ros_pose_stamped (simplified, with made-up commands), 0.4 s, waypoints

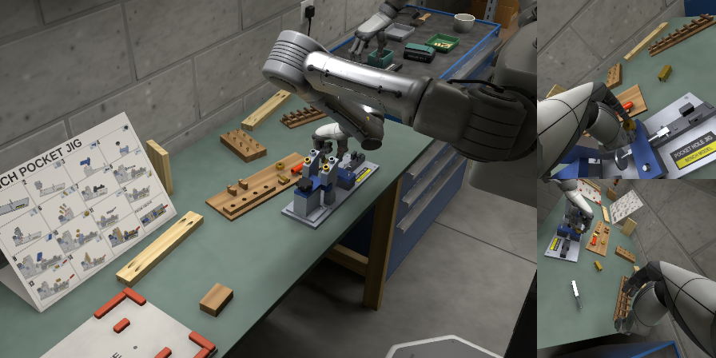R 608 -457 1057, 0 0 -100, 57 82 0, 51, tips 13 17 134, 25 85 136, 7 85 135, -11 44 71. L 528 -67 923, 0 0 -100, -100 6 0, 10, tips 15 -32 134, 17 -67 135, 7 -48 68, -11 -47 60. Base. Camera -51 1103 1806, 45 -67 -59, -83 -55 0
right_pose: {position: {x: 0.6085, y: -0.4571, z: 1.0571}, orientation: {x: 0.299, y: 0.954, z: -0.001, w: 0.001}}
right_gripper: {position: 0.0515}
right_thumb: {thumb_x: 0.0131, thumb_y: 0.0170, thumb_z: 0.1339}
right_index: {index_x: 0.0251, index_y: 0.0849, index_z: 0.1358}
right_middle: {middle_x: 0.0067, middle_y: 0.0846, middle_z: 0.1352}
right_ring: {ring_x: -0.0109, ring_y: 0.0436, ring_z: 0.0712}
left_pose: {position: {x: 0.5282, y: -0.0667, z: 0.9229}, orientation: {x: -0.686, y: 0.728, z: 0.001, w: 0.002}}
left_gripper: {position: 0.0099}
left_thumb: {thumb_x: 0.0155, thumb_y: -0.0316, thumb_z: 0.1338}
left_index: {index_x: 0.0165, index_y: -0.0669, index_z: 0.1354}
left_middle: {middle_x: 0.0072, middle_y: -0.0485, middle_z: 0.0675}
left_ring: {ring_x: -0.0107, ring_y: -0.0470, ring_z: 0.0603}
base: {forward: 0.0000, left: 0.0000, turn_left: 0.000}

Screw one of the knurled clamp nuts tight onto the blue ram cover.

right_pose: {position: {x: 0.6088, y: -0.4571, z: 1.0567}, orientation: {x: 0.299, y: 0.954, z: -0.001, w: 0.001}}
right_gripper: {position: 0.0513}
right_thumb: {thumb_x: 0.0130, thumb_y: 0.0163, thumb_z: 0.1339}
right_index: {index_x: 0.0251, index_y: 0.0848, index_z: 0.1358}
right_middle: {middle_x: 0.0068, middle_y: 0.0849, middle_z: 0.1352}
right_ring: {ring_x: -0.0109, ring_y: 0.0436, ring_z: 0.0713}
left_pose: {position: {x: 0.5280, y: -0.0674, z: 0.9209}, orientation: {x: -0.650, y: 0.760, z: 0.002, w: 0.002}}
left_gripper: {position: 0.0000}
left_thumb: {thumb_x: 0.0155, thumb_y: -0.0516, thumb_z: 0.1278}
left_index: {index_x: 0.0197, index_y: -0.0468, index_z: 0.1283}
left_middle: {middle_x: 0.0071, middle_y: -0.0480, middle_z: 0.0679}
left_ring: {ring_x: -0.0106, ring_y: -0.0463, ring_z: 0.0606}
base: {forward: -0.0002, left: 0.0001, turn_left: 0.000}
